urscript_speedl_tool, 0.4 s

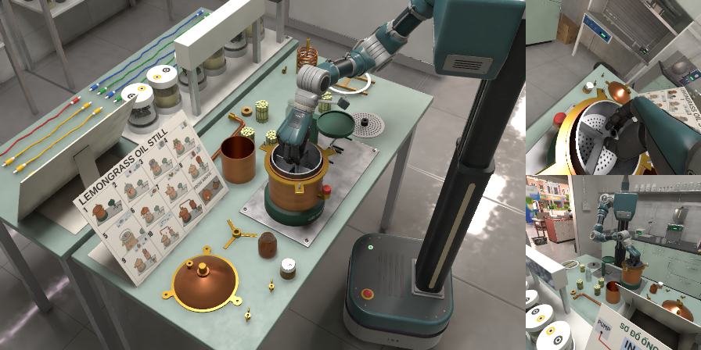R 84 1046 1051, 1 100 -4, -54 -3 -84, 10, tips 14 31 124, 23 55 125, 6 56 125, -10 43 56, -22 42 51. Base. Camera 1250, -1 73 69, 100 1 0

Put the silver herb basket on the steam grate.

speedl(in_tool([-0.002, -0.004, 0.100, 0.00, 0.00, 0.00]), a=5)
rq_move(255)
set_thumb([0.000, 0.000, 0.000])
set_index([0.000, 0.000, 0.000])
set_middle([0.000, 0.000, 0.000])
set_ring([0.000, 0.000, 0.000])
set_little([0.000, 0.000, 0.000])
set_base([0.000, 0.000, 0.000])
